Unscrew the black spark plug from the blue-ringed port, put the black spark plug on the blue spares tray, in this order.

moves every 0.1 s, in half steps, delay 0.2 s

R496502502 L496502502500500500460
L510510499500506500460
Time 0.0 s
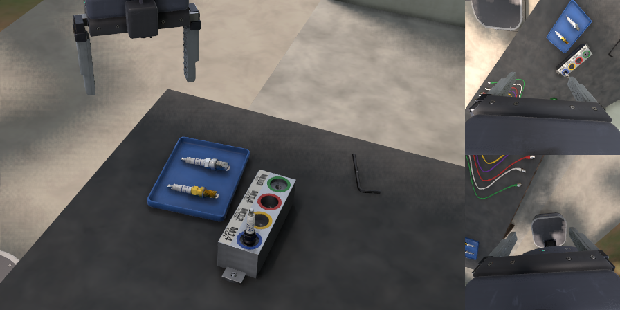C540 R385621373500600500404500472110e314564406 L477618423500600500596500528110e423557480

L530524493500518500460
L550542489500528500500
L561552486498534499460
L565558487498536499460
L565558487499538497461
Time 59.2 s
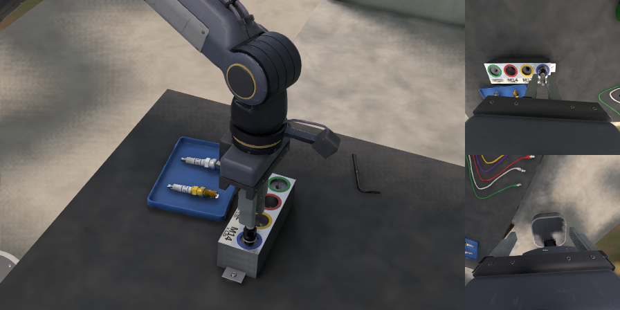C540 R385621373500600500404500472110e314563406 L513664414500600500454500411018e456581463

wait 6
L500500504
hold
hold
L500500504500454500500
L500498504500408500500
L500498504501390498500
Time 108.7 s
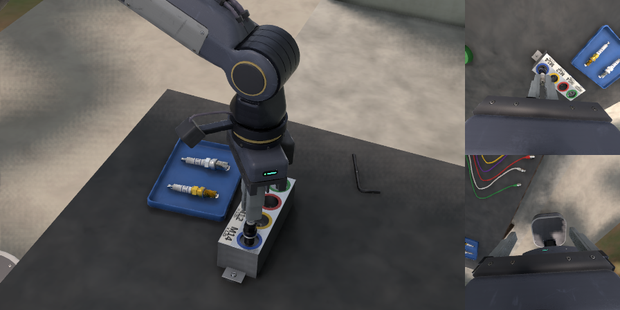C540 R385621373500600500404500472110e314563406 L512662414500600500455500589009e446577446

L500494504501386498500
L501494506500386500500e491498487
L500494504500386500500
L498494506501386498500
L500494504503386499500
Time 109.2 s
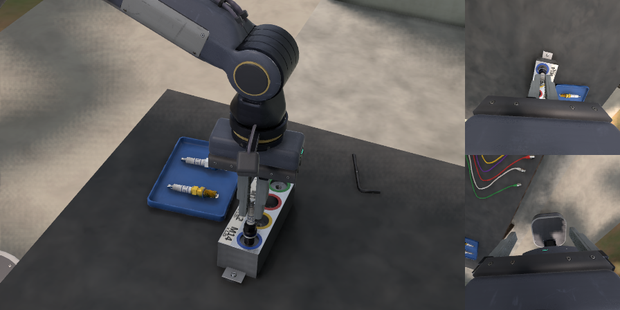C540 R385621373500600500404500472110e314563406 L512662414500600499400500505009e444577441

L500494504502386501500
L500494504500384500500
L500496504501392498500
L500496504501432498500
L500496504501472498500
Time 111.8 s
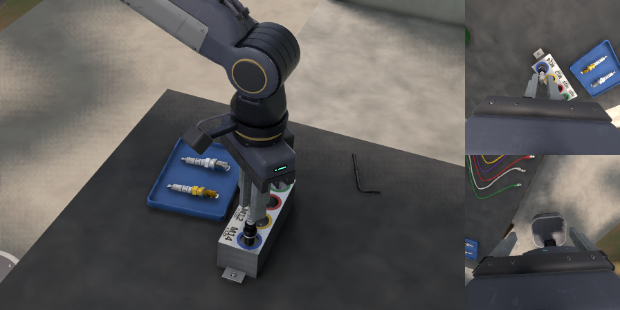C540 R385621373500600500404500472110e314563406 L513662415500600500474500596018e447576448

L499500502500612500500
L498500503500612500500
L496500502500610500500
L497502501500610500500
L497502501501612498500
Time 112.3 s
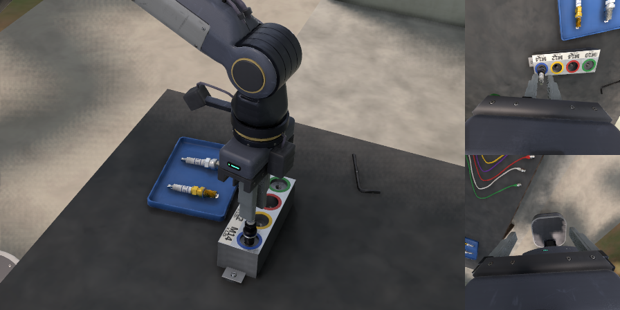C540 R385621373500600500404500472110e314563406 L513662415500600500568500573018e450577452

L497502501499610497500
L497500501498610499500
L499500502500612500500
L499500502500610500500
L497502501500610500500
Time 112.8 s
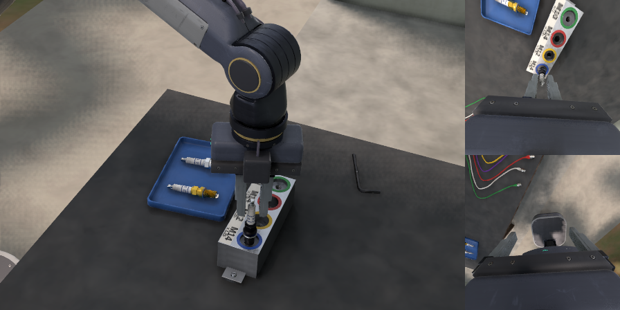C540 R385621373500600500404500472110e314563406 L513662415500600500598500479018e452578457

L496502502500612500500
L497502501500612500500
L497500501500610500500
L497500501499604497500
L498500503498564499500
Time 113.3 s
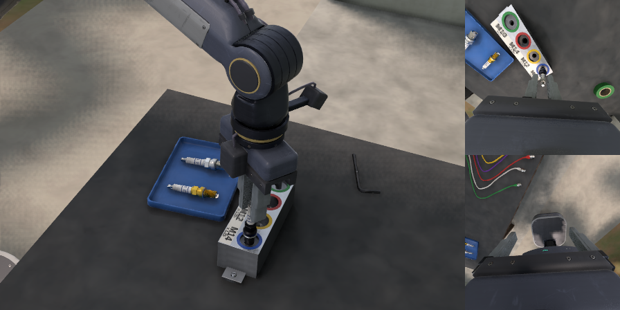C540 R385621373500600500404500472110e314563406 L513662415499600500532501405018e455580460

L498500503500524500500
hold
L497500501500498500482
L497500501
hold
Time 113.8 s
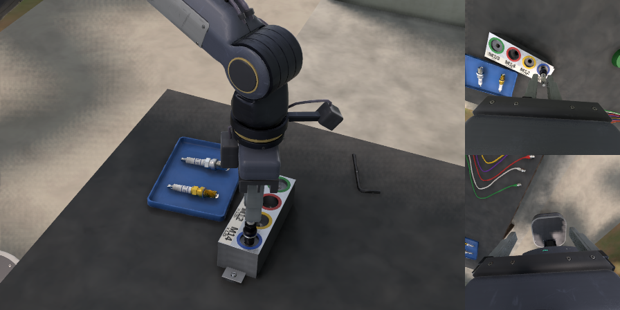C540 R385621373500600500404500472110e314563406 L513662415500600500504500400018e455580462

hold
hold
hold
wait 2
L497500505500456500500
L497498505500410500500
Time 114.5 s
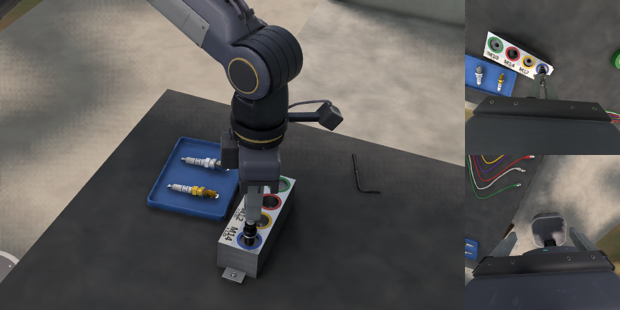C540 R385621373500600500404500472110e314563406 L513662414500600500504500400009e455580462

L497498505500390500500
L498496503500390500500
L498496503502388501500
L498494503502390501500
L498494503500390500500
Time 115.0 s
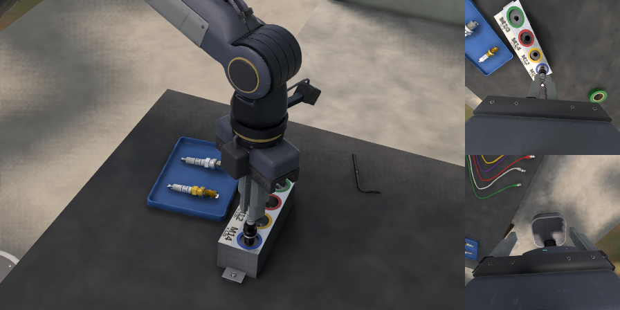C540 R385621373500600500404500472110e314563406 L513662414500600499576500435009e453578458

L498494503501388498500
L499496502501390498500
L498502499500390500500
L497502501499392502500
L497500501500392500500
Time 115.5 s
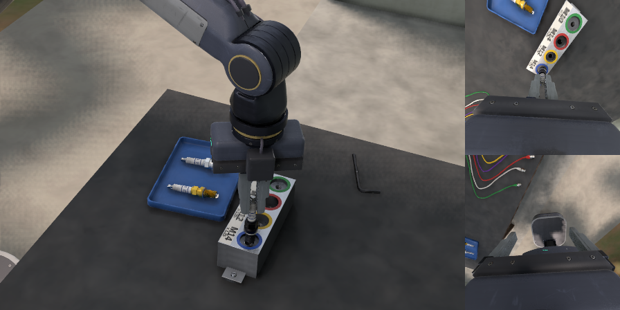C540 R385621373500600500404500472110e314563406 L513661415501600500595499530009e450577454

L497500501500390500500
L497500501500400500500
L499500502500434500500
hold
hold
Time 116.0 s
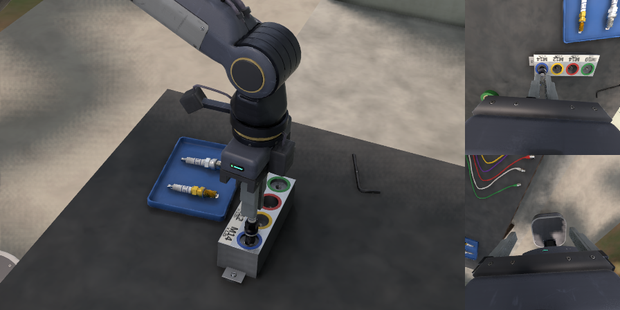C540 R385621373500600500404500472110e314563406 L513662415500600500531500595009e448577450

hold
L496478510501500503500
L491458522502500508500
L478464557506500520500
L467484590509498531500
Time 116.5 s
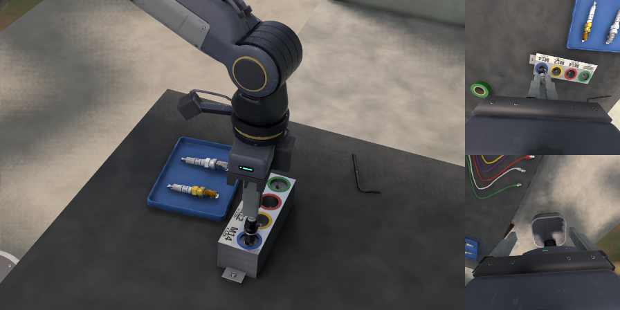C540 R385621373500600500404500472110e314563406 L512659416498600501527500596009e448576451

L462502606510498537500
L461514608510500537500
L459524609511500538500
L461530603510500537500
L467530586509500531500
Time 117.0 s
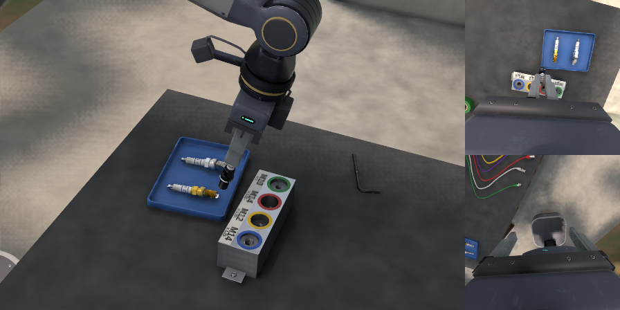C540 R385621373500600500404500472110e314563406 L504657440469595508526500596009e452578458

L474528567507500526500
L486516536505500515500
L493506515
hold
hold
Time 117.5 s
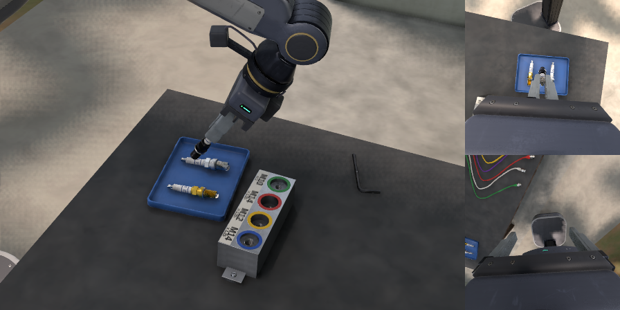C540 R385621373500600500404500472110e314563406 L498663457449585514526500597009e457583460

L481510504500500500504
L465522506
L464534508
L472542506
L486540503
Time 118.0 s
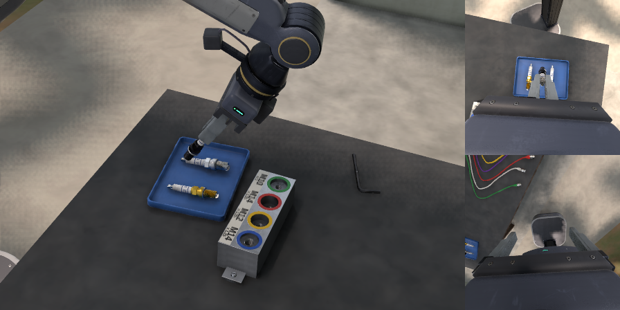C540 R385621373500600500404500472110e314563406 L494666458449585514526500597009e456581461

L497532501
L507522497
L515516495
L519518496
L519522496499500497504
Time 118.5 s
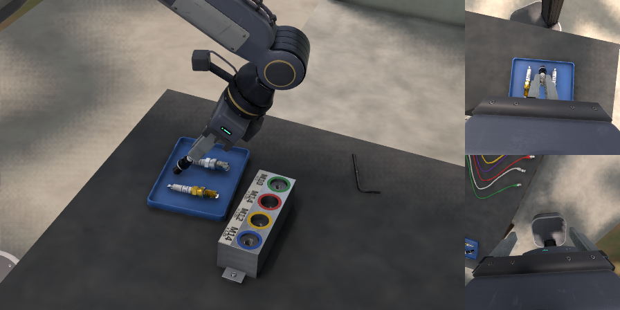C540 R385621373500600500404500472110e314563406 L492674458448584514526500597010e458584459

L517522496
L514524497
L514524497
L511526498
L508526498
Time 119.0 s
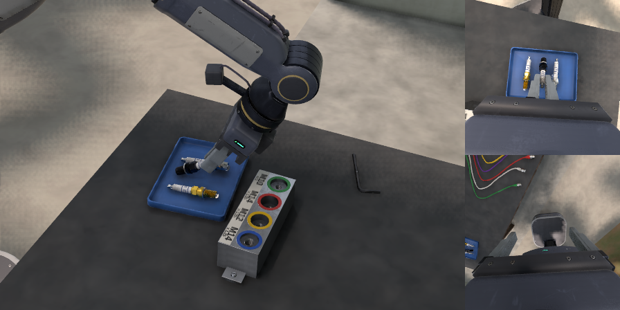C540 R385621373500600500404500472110e314563406 L497680457449585514526500597010e462590458

L506524499
L503516499
hold
hold
hold
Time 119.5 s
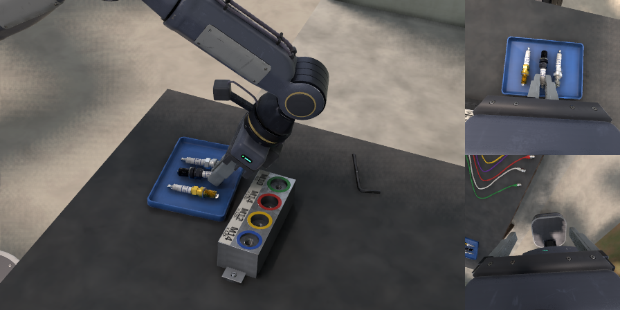C540 R385621373500600500404500472110e314563406 L500685456449585514526500597010e464594457

L499502502500500500510
L499502502500500500508
hold
hold
L500486500
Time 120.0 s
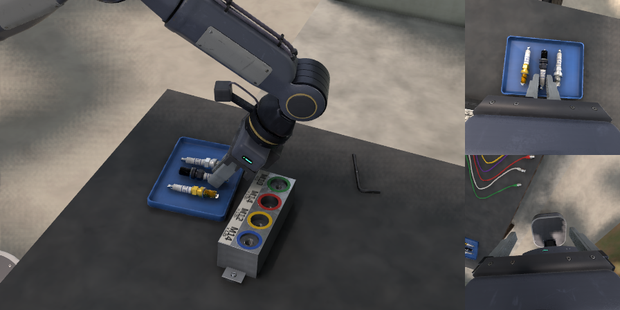C540 R385621373500600500404500472110e314563406 L500685457449585514526500597020e465594457

L506462499
L515438495498500499532
L522422495
L525424494
L522438495
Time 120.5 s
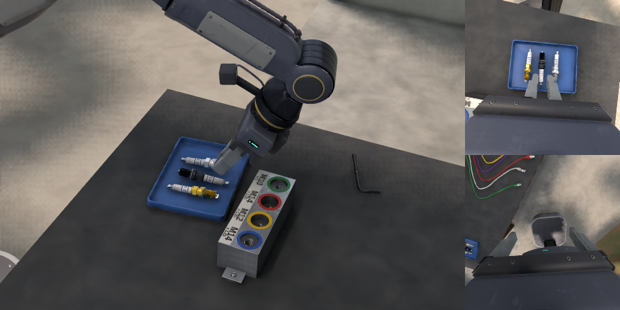C540 R385621373500600500404500472110e314563406 L503673455449585513526500597018e463591458

L515462495
L506482499
hold
hold
hold
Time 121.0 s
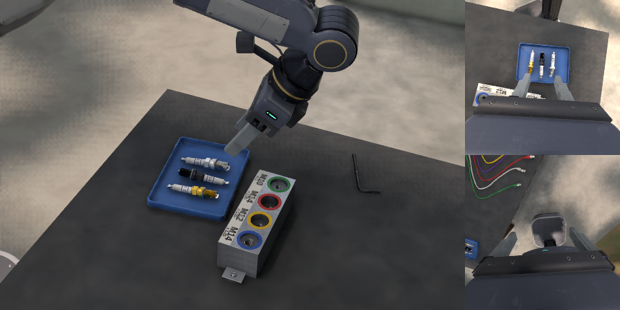C540 R385621373500600500404500472110e314563406 L507663454449585514526500597050e463591458

hold
hold
hold
hold
L498502499
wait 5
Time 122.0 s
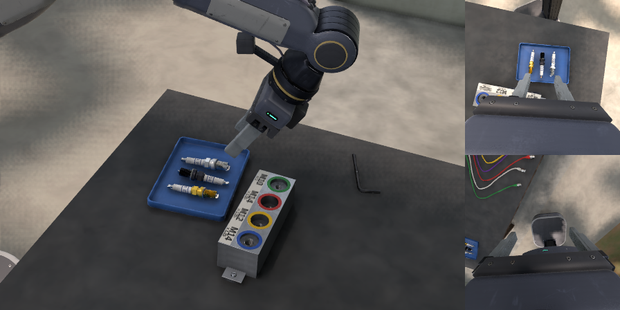C540 R385621373500600500404500472110e314563406 L507664454449585514526500597050e463591458

hold
hold
hold
hold
hold
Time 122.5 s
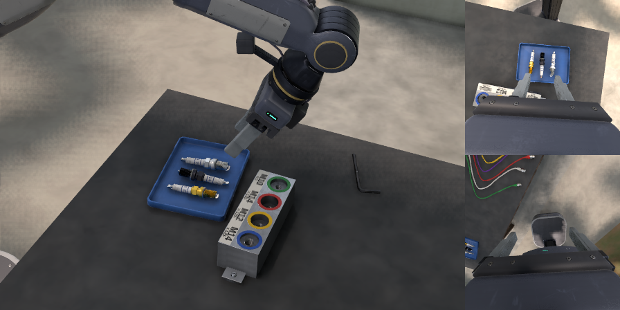C540 R385621373500600500404500472110e314563406 L507664454449585514526500597050e463591458

done
